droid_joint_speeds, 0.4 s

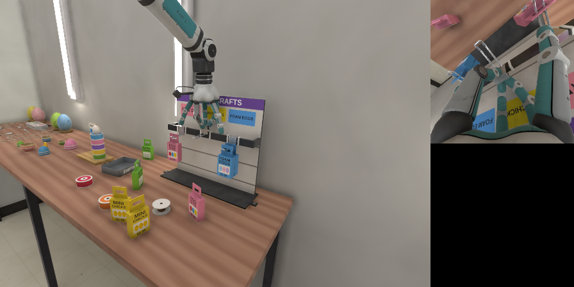R joints -5 44 74 2 56 -3, 737 69 264, 11 3 -99, 99 13 11, 10, tips 0 -15 147, 90 -30 145, 6 10 146, -8 10 146, -89 -29 145. Torso joints 823. Base. Camera 176 -453 422, 73 61 -29, 65 -76 4

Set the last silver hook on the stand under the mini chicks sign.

[0.01, 0.07, -0.10, 0.03, 0.03, -0.04, 1.00, -0.003, -0.001, 0.001, 0.000, 0.000, 0.000, 0.000, 0.000, 0.000, -0.003, 0.000, 0.001, 0.000, 0.000, 0.000, 0.000, 0.000, 0.000, 0.000]
